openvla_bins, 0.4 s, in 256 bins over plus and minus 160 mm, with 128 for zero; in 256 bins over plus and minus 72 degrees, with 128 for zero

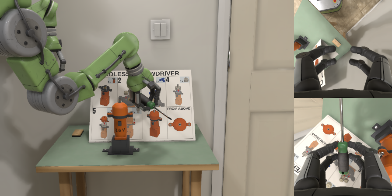R 7 19 1096, 30 74 60, -77 56 -31, 20, tips 19 -18 146, 18 18 146, -18 21 147, -18 -19 146. L -383 -99 1198, 3 98 22, -71 -14 69, 31, tips 18 24 130, 18 -24 131, -18 -24 131, -18 24 131. Base. Camera 418, -1 -98 -21

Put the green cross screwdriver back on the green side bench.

160 194 114 89 82 129 10 128 128 128 128 128 128 128 128 128 128 128 128 125 137 131 128 124 127 64 128 128 128 128 128 128 128 128 128 128 128 128 128 128 128
